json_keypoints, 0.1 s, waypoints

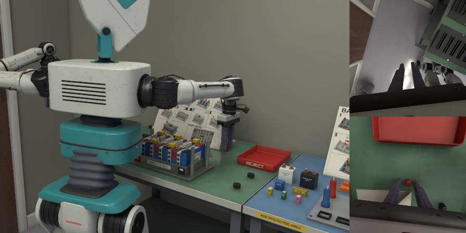R 595 -351 842, 0 0 -100, -94 35 0, 40. L 300 431 1027, 0 0 -100, 30 -95 0, 22. Base. Camera -1064 -678 1399, 91 33 -24, 35 -94 3
{"right": {"points": [594.9, -351.3, 961.8, 622.8, -361.8, 841.7, 566.7, -340.8, 841.8]}, "left": {"points": [300.1, 430.9, 1147.5, 306.6, 410.9, 1027.5, 294.1, 451.0, 1027.5]}, "base": [0.0, 0.0, 0.000]}

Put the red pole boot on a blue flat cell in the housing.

{"right": {"points": [595.0, -349.7, 955.8, 622.7, -361.8, 835.9, 566.7, -340.8, 835.7]}, "left": {"points": [299.4, 430.8, 1147.2, 305.7, 410.8, 1027.2, 293.8, 451.1, 1027.2]}, "base": [-0.2, 0.0, -0.001]}
